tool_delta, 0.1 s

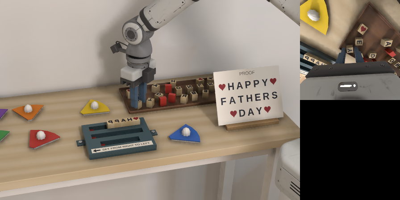R -26 714 1235, 0 100 1, 58 -1 82, 28. Base. Camera 743, 1 50 87, 100 -1 0

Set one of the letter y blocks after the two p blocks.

R500500500500500500472 B500500500
